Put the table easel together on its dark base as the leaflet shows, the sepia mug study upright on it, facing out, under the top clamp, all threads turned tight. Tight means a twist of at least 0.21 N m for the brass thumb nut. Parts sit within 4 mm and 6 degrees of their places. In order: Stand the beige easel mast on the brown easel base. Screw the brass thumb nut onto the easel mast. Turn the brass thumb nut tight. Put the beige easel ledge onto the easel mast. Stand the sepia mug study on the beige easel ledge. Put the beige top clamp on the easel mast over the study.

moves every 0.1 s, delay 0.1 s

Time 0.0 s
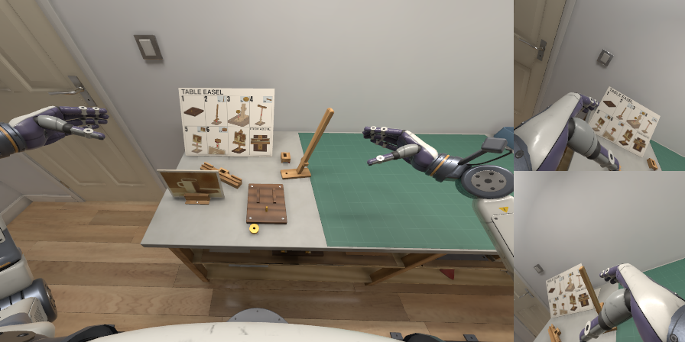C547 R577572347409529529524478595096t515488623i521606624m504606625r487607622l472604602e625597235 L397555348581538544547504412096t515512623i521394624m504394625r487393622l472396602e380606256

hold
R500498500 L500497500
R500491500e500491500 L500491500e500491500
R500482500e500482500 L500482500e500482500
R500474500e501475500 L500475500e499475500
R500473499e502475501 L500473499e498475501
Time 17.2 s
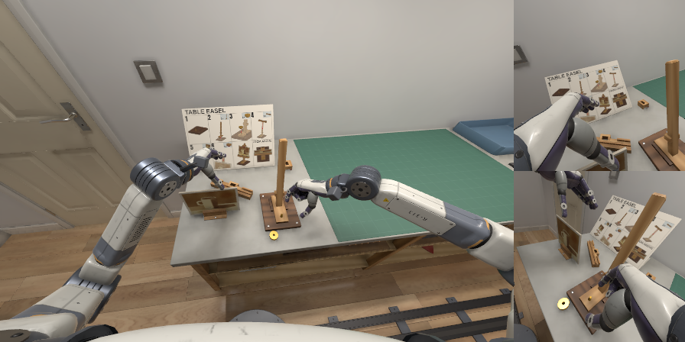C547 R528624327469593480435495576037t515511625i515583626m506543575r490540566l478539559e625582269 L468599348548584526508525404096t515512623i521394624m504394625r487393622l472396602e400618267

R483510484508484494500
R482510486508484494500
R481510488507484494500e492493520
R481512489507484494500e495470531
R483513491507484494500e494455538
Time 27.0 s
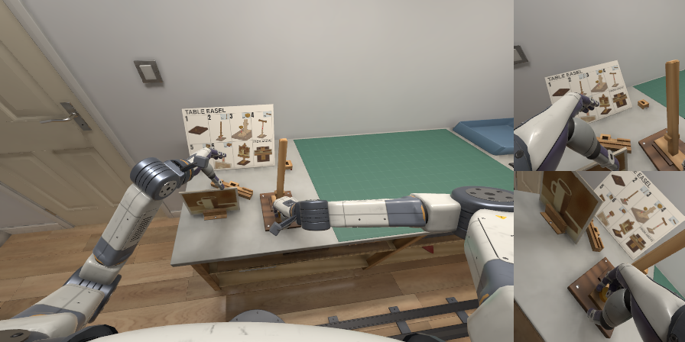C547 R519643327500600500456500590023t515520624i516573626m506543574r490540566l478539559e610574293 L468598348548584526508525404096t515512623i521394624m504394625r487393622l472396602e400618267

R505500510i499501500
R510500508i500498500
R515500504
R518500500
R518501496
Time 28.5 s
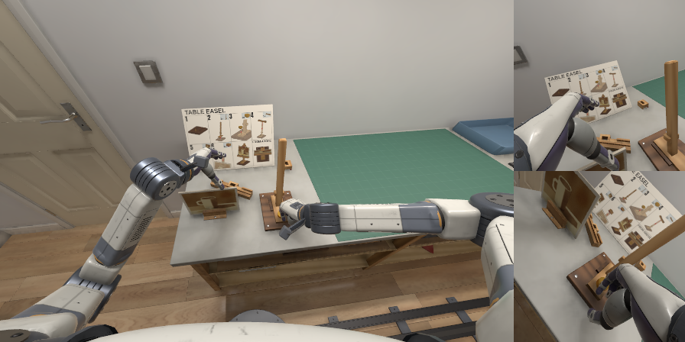C547 R523643325500600500455500590017t515520624i516562623m506543574r490540566l478539559e615573289 L468598348548584526508525404096t515512623i521394624m504394625r487393622l472396602e400618268

R486502512i499514503
R493501514i498515502
R499500513i498511501
R505499510i499501500
R510500507i500497500
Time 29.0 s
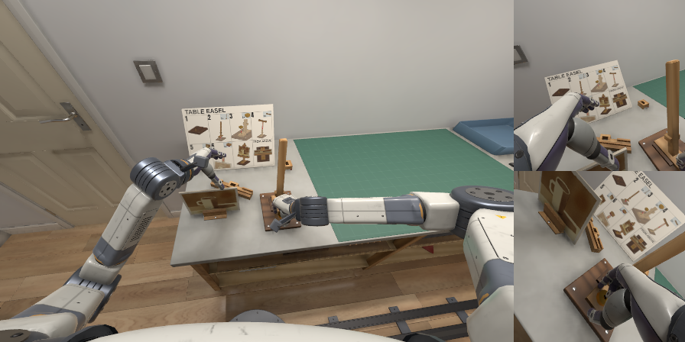C547 R519643330500600500455500589026t515520624i515579626m506543574r490540566l478539559e610574293 L468598348548584526508525404096t515512623i521394624m504394625r487393622l472396602e400618267

R514500504i500496499
R517501500
R518500496
R518501492i500495500e513493488
R514501488i500493500
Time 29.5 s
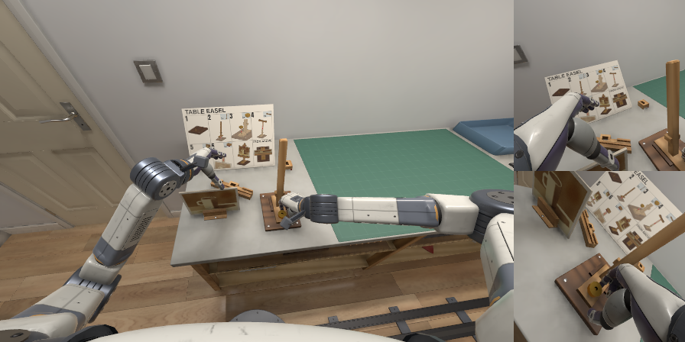C547 R527643331500600500455500589027t515519624i515580625m506543574r490540566l478539559e615572289 L468598348548584526508525404096t515512623i521394624m504394625r487393622l472396602e400618267

R508501486i501491500
R500500487i501491499
R494500488i501492499
R488500490i501494499
R482500493i502497500
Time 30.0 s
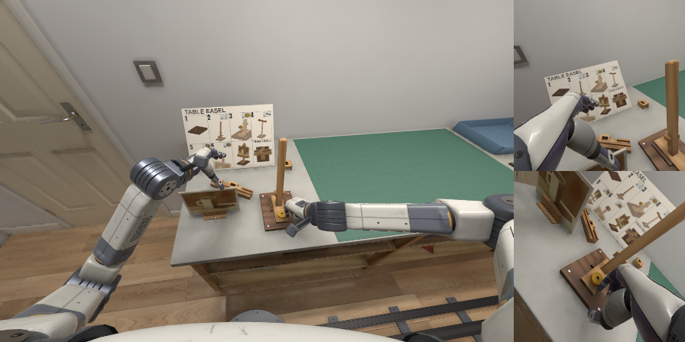C547 R529643326500600500456500590022t515519624i514571625m506543574r490540566l478539559e618571286 L468598348548584526508525404096t515512623i521394624m504394625r487393622l472396602e400618267

R478500497
R478501503i501507501
R481501509i500511502
R486501513i499514502
R493501514i498514502
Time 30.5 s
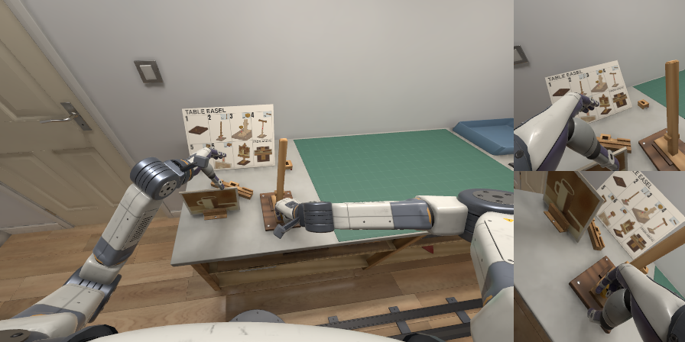C547 R520643326500600500455500589020t515520624i517567624m506543574r490540566l478539559e613574292 L468598348548584526508525404096t515512623i521394624m504394625r487393622l472396602e400618268

R499501513i498510501
R504500509i499502500
R509500506i500497500
R509500507
R504501508i500497500
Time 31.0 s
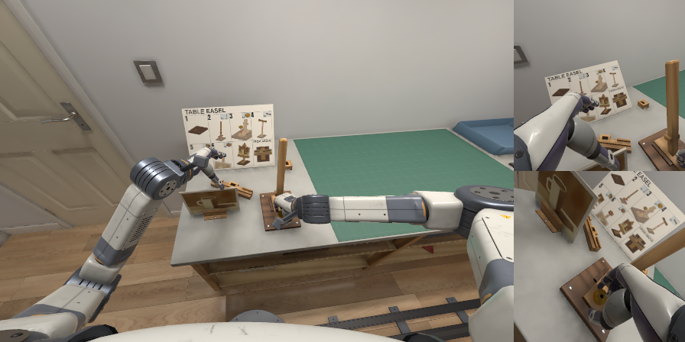C547 R521643331500600500455500589025t515520624i515576626m506543574r490540566l478539559e611573293 L468598348548584526508525404096t515512623i521394624m504394625r487393622l472396602e400618268

R498501507
hold
R499500502
hold
hold
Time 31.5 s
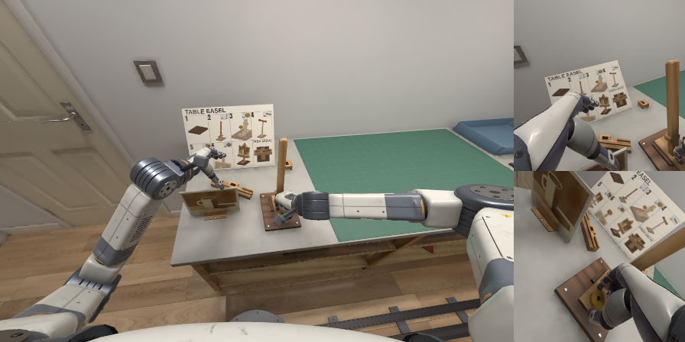C547 R521644334500600500455500589024t515519624i515575626m506543574r490540566l478539559e611572293 L468598348548584526508525404096t515512623i521394624m504394625r487393622l472396602e400618268

R503499496
R506498492
R511499491500499500500
R515500494
R518501493
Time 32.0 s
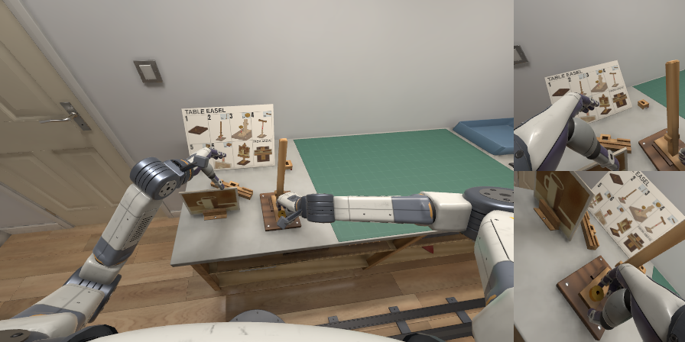C547 R524643331500600500454500589026t515520624i515579626m506543574r490540566l478539559e613572291 L468598348548584526508525404096t515512623i521394624m504394625r487393622l472396602e400618267

R516501490i500493499
R511501487i500492499
R505500487i501491499
R497500488i501492499
R491500489i501493499
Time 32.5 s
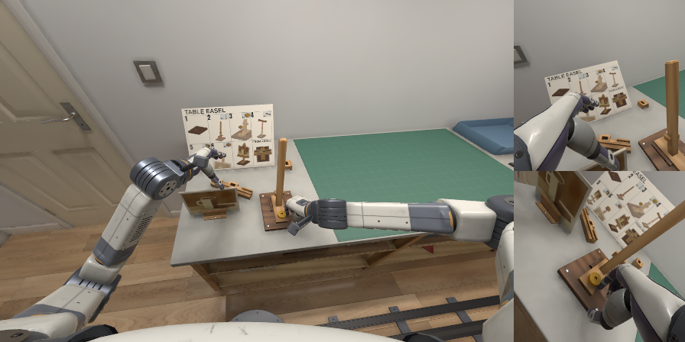C547 R530643326500600500455500589023t515519624i515572625m506543574r490540566l478539559e619571285 L468598348548584526508525404096t515512623i521394624m504394625r487393622l472396602e400618268

R485501493i501497500
R481501496i501500501
R479501501i501505501
R479501506i500509502
R483501511i499513502
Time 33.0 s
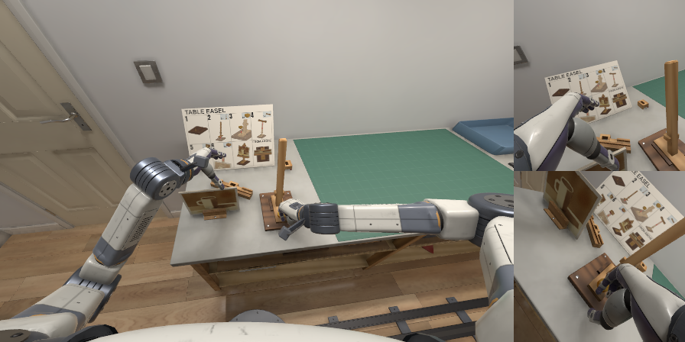C547 R523643325500600500454500589018t515520624i517562623m506543574r490540566l478539559e615573289 L468598348548584526508525404096t515512623i521394624m504394625r487393622l472396602e400618268

R489501514i499514502e487498513
R497501514i499513501
R502500512i499509501
R508500508i499499500
R511500507i499496500
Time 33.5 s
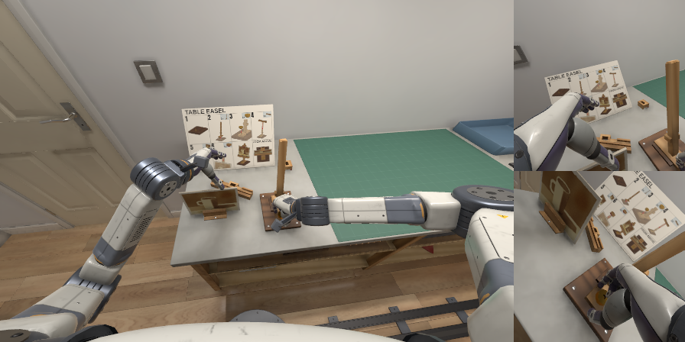C547 R520644330500600500454500589027t515520624i515580626m506543574r490540566l478539559e610573293 L468599348548584526508525404096t515512623i521394624m504394625r487393622l472396602e400618267

R507501508i500495500
R500501508i500497500
R497500506
hold
hold
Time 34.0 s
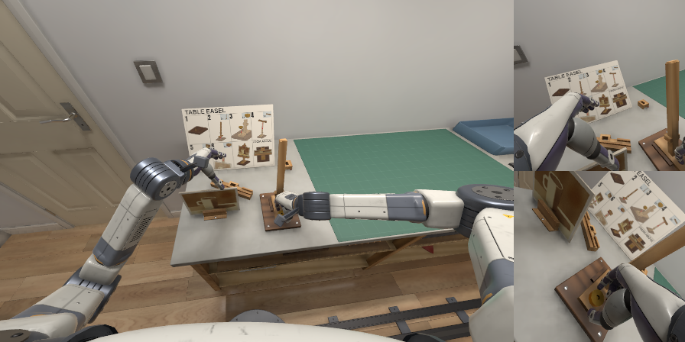C547 R521644333500600500454500589024t515519624i515575626m506543574r490540566l478539559e611572293 L468599348548584526508525404096t515512623i521394624m504394625r487393622l472396602e400618267

hold
R502500496
R505500492
R510500492
R515500494500501500500
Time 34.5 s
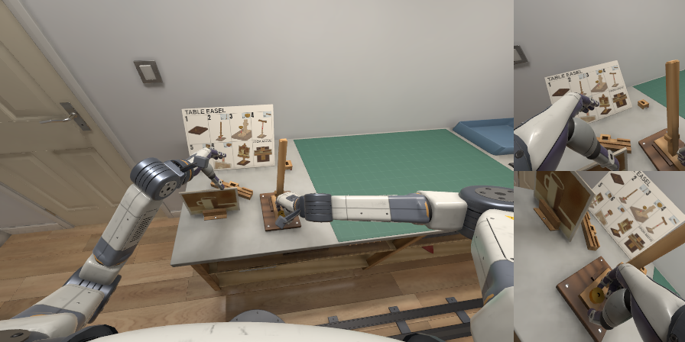C547 R523644332500600500454500589025t515519624i515576626m506543574r490540566l478539559e612572292 L468599348548584526508525404096t515512623i521394624m504394625r487393622l472396602e400618267

R518501493i500496499
R517501490i500493499
R511501488i501491499
R504500487i501491499
R497500488i501493499
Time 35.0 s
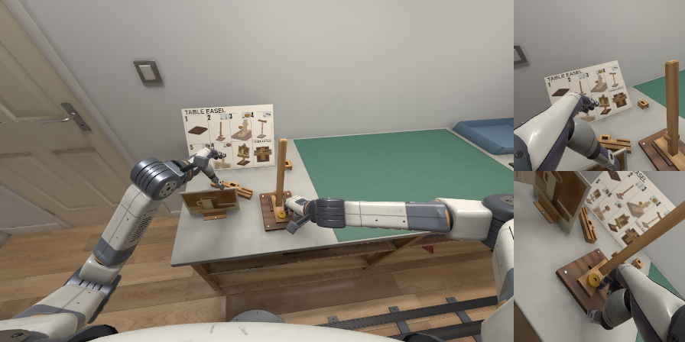C547 R529644328500600500455500589024t515519624i515574625m506543574r490540566l478539559e618571286 L468599348548584526508525404096t515512623i521394624m504394625r487393622l472396602e400618267

R492500490i501497500
R486500493
R481500496i501501501
R478501502i500505501
R479501507i500509502
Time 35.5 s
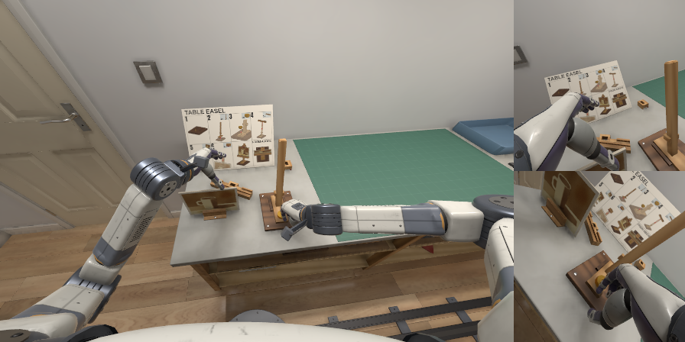C547 R523643324500600500455500589018t515520624i516563624m506543574r490540566l478539559e614574289 L468598348548584526508525404096t515512623i521394624m504394625r487393622l472396602e400618268

R484501512i499513502
R489501514i499515502
R497501514i498513501
R502500512
R508500509i499498500
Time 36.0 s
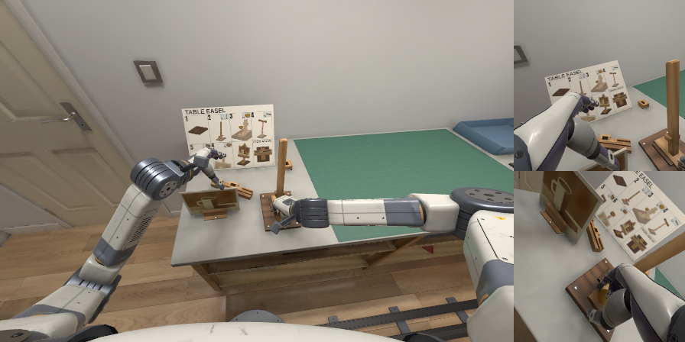C547 R519644329500600500455500589026t515520624i515579626m506543574r490540566l478539559e610575293 L468599348548584526508525404096t515512623i521394624m504394625r487393622l472396602e400618267

R511500507i500495499
R507500508
R500501508
R497501506i500498500
hold
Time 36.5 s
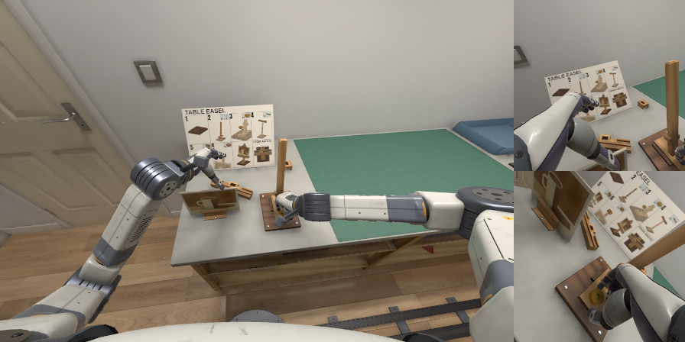C547 R522644333500600500455500589024t515519624i515575625m506543574r490540566l478539559e612573292 L468599348548584526508525404096t515512623i521394624m504394625r487393622l472396602e400618267

hold
hold
R494499497
R488498493
R490499485
R498500481
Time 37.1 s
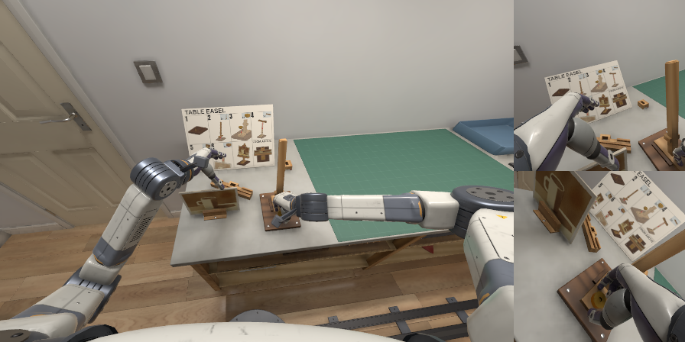C547 R519644332500600500455500589024t515519624i515574625m506543574r490540566l478539559e610574294 L468599348548584526508525404096t515512623i521394624m504394625r487393622l472396602e400618267

R510500491
R519500505e513491491
R525500513e516487489
R528501514e515488488
R513502512500501500500i499492499e505494497
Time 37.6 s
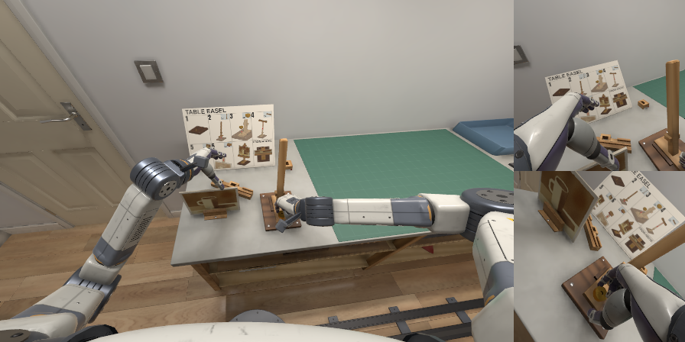C547 R524643330500600500455500589027t515519624i516581626m506543574r490540566l478539559e614572290 L469598348548584526508525404096t515512623i521394624m504394625r487393622l472396602e400618267

R494501511i500493499
R476500503i500498500
R472500493i500500501
R481500482
R495500479500501500500
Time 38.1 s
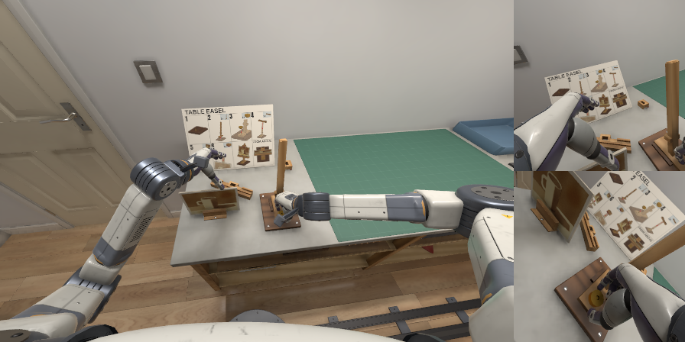C547 R520644332500600500455500589024t515519624i515574625m506543574r490540566l478539559e611573293 L468599348548584526508525404096t515512623i521394624m504394625r487393622l472396602e400618267

R509500490
R519500505
R525501513
R528501514i498496499
R514501512i498492498
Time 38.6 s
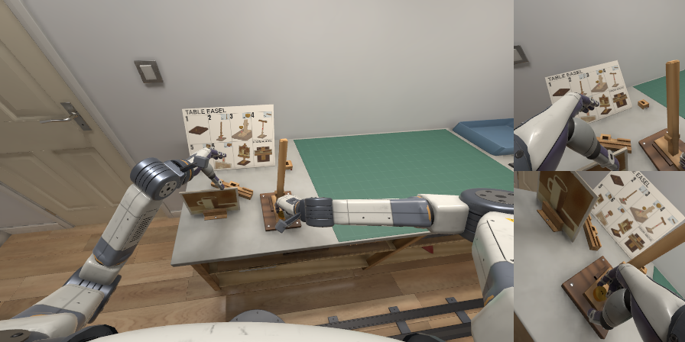C547 R524644330500600500455499590027t515520624i516581626m506543574r490540566l478539559e614573290 L469599348548584526508525404096t515512623i521394624m504394625r487393622l472396602e401618267

R494500511i500493498
R476500504i500498500
R471500493i500501501
R481500482
R496500479501501500500
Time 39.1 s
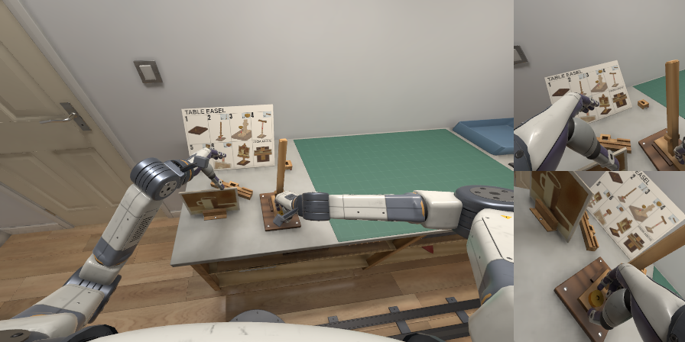C547 R520644332500600500456500590024t515520624i515574625m506543574r490540566l478539559e611573293 L469599348548584526508525404096t515512623i521394624m504394625r487393622l472396602e400618267

R510500490
R519500505
R525500513
R528501513i498495499
R514501512i498491499
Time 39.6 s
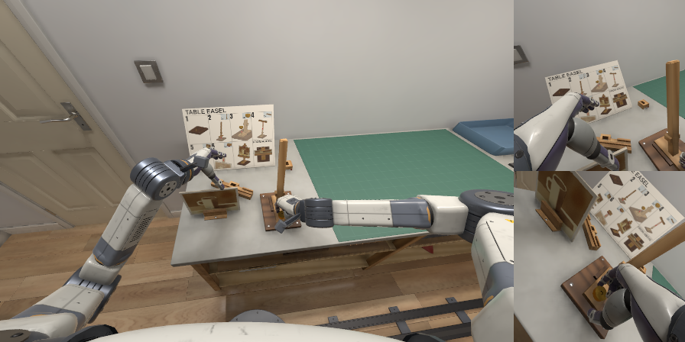C547 R524644330499600501456499590027t515520624i516581626m506543574r490540566l478539559e614573290 L469599348548584526508525404096t515512623i521394624m504394625r487393622l472396602e401618267

R494500511i500492499
R477499504i500498500e482502518
R471500494e481506517
R480500483500501500500i500501500
R495500479i500501500
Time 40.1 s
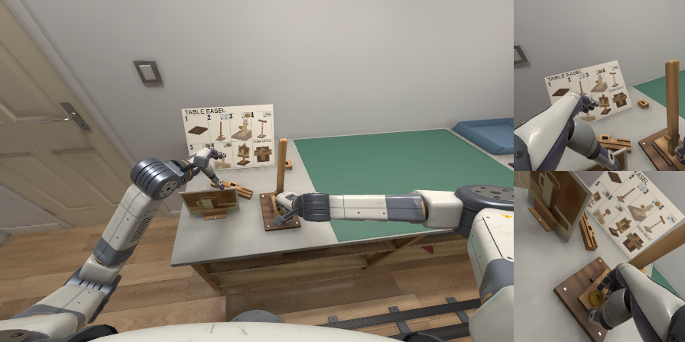C547 R520644333500600501457499590023t515520624i515573625m506543574r490540566l478539559e610573294 L468599348548584526508525404096t515512623i521394624m504394625r487393622l472396602e400618267

R510500490
R519500505
R525501512
R531501513
R528502507i496494499
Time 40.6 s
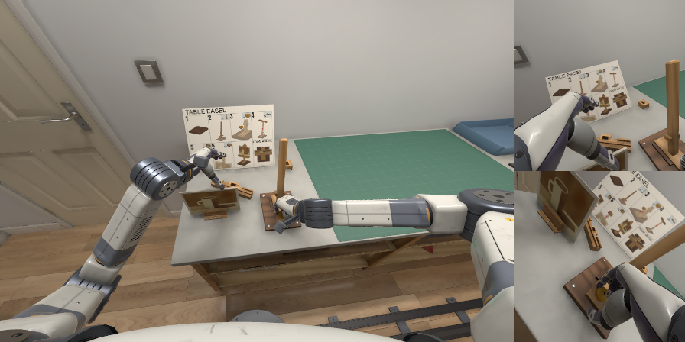C547 R524643330499600501456499590028t515520624i518582626m506543574r490540566l478539559e617572289 L469599348548584526508525404096t515512623i521394624m504394625r487393622l472396602e401618267

R513501497i498490499
R500500495i500497500
R495499496i501500500
R496500499
hold
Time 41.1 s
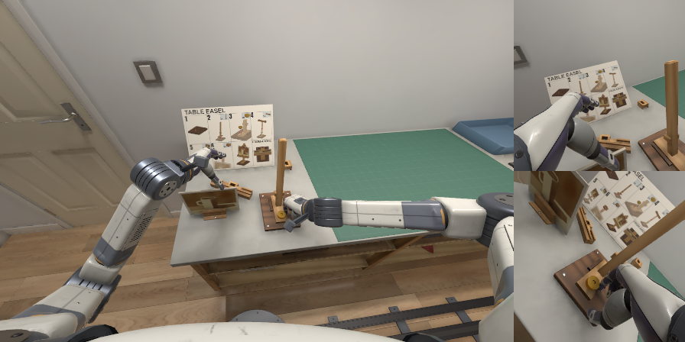C547 R529644330500600501458499591023t515519624i515573625m506543574r490540566l478539559e617571287 L468598348548584526508525404096t515512623i521394624m504394625r487393622l472396602e400618267

R498500499
hold
hold
R502499501499500500500t500497500i501505501
R505499503
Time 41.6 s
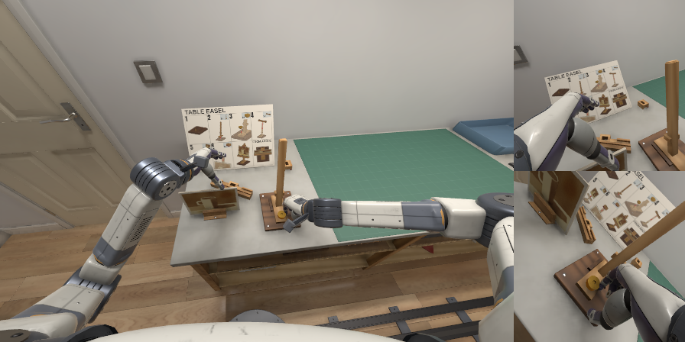C547 R528644330500600501458499591023t515520624i515574625m506543574r490540566l478539559e617572287 L468598348548584526508525404096t515512623i521394624m504394625r487393622l472396602e400618267

R498499510i500505500
R487500514i500501500
R477500510500499499500i499499500
R476501502
R483501498
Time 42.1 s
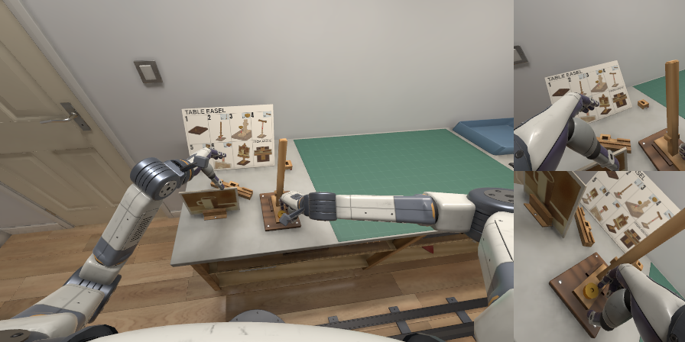C547 R525644334500600500458500591029t515517624i515578626m506543574r490540566l478539559e613572291 L468598348548584526508525404096t515512623i521394624m504394625r487393622l472396602e400618267

hold
hold
hold
hold
hold
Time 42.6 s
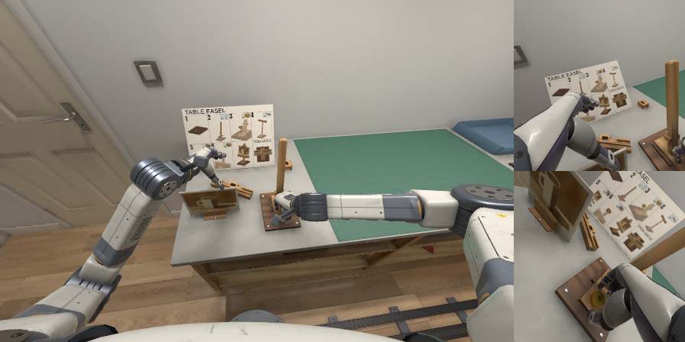C547 R521644333500600500457500590029t515517624i515578626m506543574r490540566l478539559e610573294 L468598348548584526508525404096t515512623i521394624m504394625r487393622l472396602e400618267

R501500500500496501500t500505500i500494500
R502500501500491501500
R502500501500488500500t500505500i500493500
R501500501500489500500t500504500i500493500
R500500500500493500500t500504500i500493500
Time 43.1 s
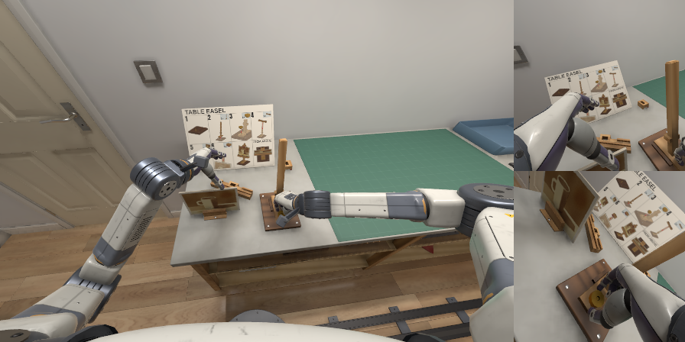C547 R521644333500600500447500585020t515522624i515571626m506543574r490540566l478539559e611571293 L468598348548584526508525404096t515512623i521394624m504394625r487393622l472396602e400618267

Rt500504500i500492499
Rt500504500i501492499
R500500500500501500500t500504499
R500500500500505500500t501513497i502485496m500500498r500501498l500501499
R500500499500509500500t502522494i504477492m500500497r500500497l501500497
R500500499500511500500t502524492i504475490m500500497l501501497
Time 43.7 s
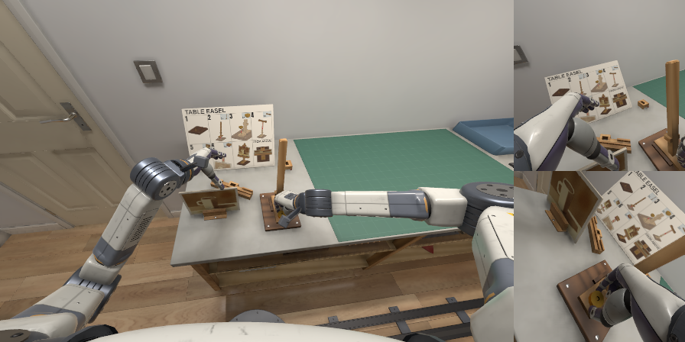C547 R521644334500600500445500584014t515525624i515566626m506543573r490540566l478539559e612571293 L468598348548584526508525404096t515512623i521394624m504394625r487393622l472396602e400618267

R500500499500512500500t503525492i504473490m500500497r500500497
R499500499500512500500m500500497r500500497l501501498
R499500499500512500500m500500497r500500497l500500498
R498500499500507500500t504524492m500500497r500500497l500500498
hold
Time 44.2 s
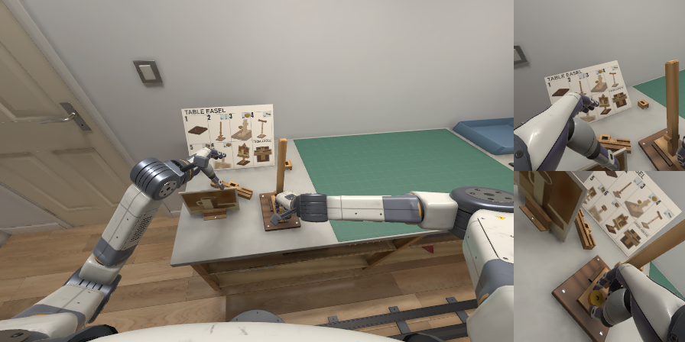C547 R521644334500600500464500593012t514526624i523564626m506543568r490540561l479540555e610575293 L468598348548584526508525404096t515512623i521394624m504394625r487393622l472396602e400618267

Rt506525492i497474489m500500497r500501497l500501498
hold
Rt507525492i495474489m500501497r500501498l500501498
R496500498499502501500t510526491i491474488r500501498
R497499498499507501500t513525492l500501499
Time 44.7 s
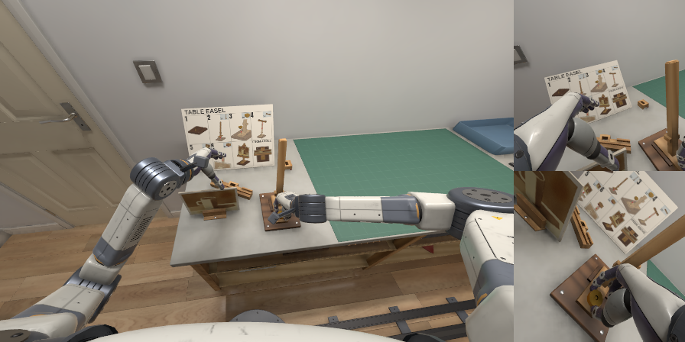C547 R522644334500600500467500594010t511527624i529561626m506544564r490541557l478541552e609575293 L468598348548584526508525404096t515512623i521394624m504394625r487393622l472396602e399618267

R498499499500512500500t516525491i496474488m500501499r500501499e493504505
R500500499500514500500t517526491i501476490r500502499
R501500499500514500500i503478492
R501499499500514500500
R500500499500513500500t512526491i503476491
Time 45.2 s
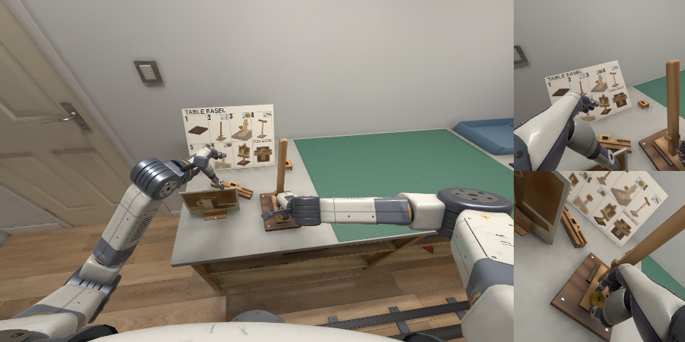C547 R521644334499600500484500599014t514526624i516564626m506545562r490543556l478542551e606578295 L468599348548584526508525404096t515512623i521394624m504394625r487393622l472396602e400618267

R500500499500510499500
R500500499499507499500
R500500499499505500500
R499500499500505500500
R499500499500506500500
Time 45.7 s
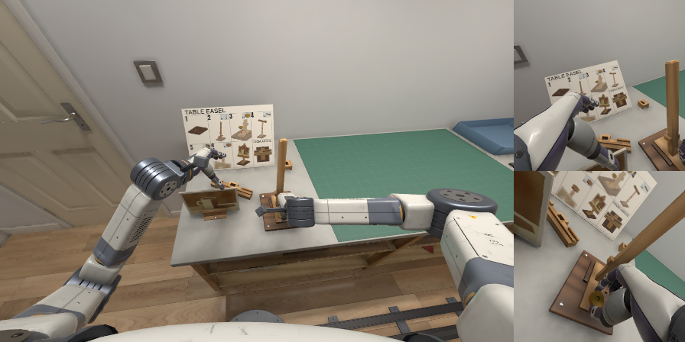C547 R521644334499600500499500600014t515526624i518565626m506545562r490543556l478542551e603580296 L468599348548584526508525404096t515512623i521394624m504394625r487393622l472396602e400618267

R499500499500506500500
R499500499499506500500t513526491i501474490
R499500500499505500500
R500500499499505500500
R501500499500506500500i504476491
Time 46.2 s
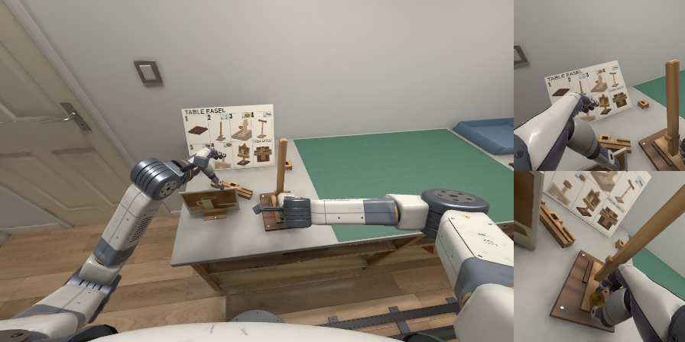C547 R521644334499600500506500600014t514526624i515565626m506545562r490543556l478542551e602581297 L468599348548584526508525404096t515512623i521394624m504394625r487393622l472396602e400618267

R500500500500499500500
hold
hold
hold
hold
